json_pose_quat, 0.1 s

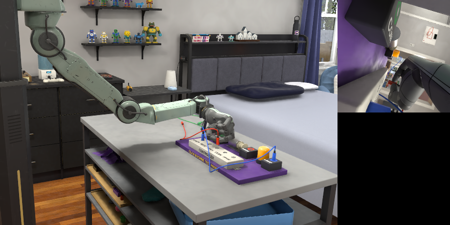R 518 -474 83, -85 -40 -34, 39 -92 10, 0, tips 21 42 129, 25 65 131, 8 54 75, -14 52 67. Base. Camera -614 -1278 536, 70 67 -24, 69 -72 2
{"arm": {"position": [0.518, -0.474, 0.083], "rotation": [0.156, 0.808, 0.134, -0.551], "gripper": 0.000, "thumb": [0.021, 0.042, 0.129], "index": [0.025, 0.065, 0.131], "middle": [0.008, 0.054, 0.075], "ring": [-0.014, 0.052, 0.067]}, "base": [0.000, 0.000, 0.000]}

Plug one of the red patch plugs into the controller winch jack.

{"arm": {"position": [0.518, -0.473, 0.080], "rotation": [0.161, 0.805, 0.130, -0.557], "thumb": [0.023, 0.049, 0.126], "index": [0.027, 0.058, 0.127]}}
